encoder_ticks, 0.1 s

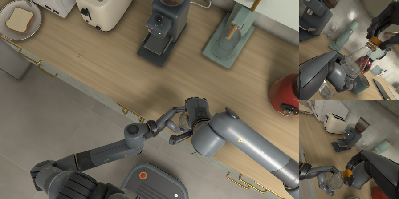R joints 82 49 -59 115 -112 77 -125, 443 61 249, -1 1 -100, 87 50 0, 22, tips 16 25 123, 25 63 124, 6 64 124, -14 58 121. L joints -16 41 -36 123 -39 -4 145, 443 40 119, 24 -95 -18, -97 -25 1, 39, tips 17 -18 123, 26 -73 124, 6 -75 124, -16 -80 121. Torso joints 736. Camera 238 75 1183, 19 14 -97, 50 -86 -2
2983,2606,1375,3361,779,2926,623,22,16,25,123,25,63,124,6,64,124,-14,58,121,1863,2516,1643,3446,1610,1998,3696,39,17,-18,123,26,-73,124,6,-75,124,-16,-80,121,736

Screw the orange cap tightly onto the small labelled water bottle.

2983,2605,1374,3369,775,2929,632,8,21,55,113,24,46,118,6,51,119,-14,59,121,1862,2517,1643,3449,1608,1996,3695,25,20,-47,116,25,-58,121,6,-66,122,-16,-74,120,736
